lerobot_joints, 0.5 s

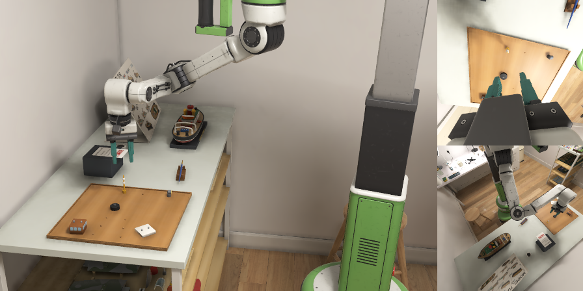R joints 16 59 -94 117 60 -100 154, 689 284 996, 0 -1 -100, -82 -57 1, 41. Torso joints 575. Base. Camera -148 1606 1692, 33 -86 -39, -93 -37 2
{"j1.pos": 16.3, "j2.pos": 59.0, "j3.pos": -94.4, "j4.pos": 116.6, "j5.pos": 60.4, "j6.pos": -100.3, "j7.pos": 154.1, "grip.pos": 44, "t1.pos": 574.7, "forward.pos": 0.0, "left.pos": 0.0, "turn_left.pos": 0.0}

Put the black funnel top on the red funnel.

{"j1.pos": 4.3, "j2.pos": 54.8, "j3.pos": -97.0, "j4.pos": 99.6, "j5.pos": 54.4, "j6.pos": -90.0, "j7.pos": 151.3, "grip.pos": 44, "t1.pos": 574.9, "forward.pos": 0.0, "left.pos": 0.0, "turn_left.pos": 0.0}
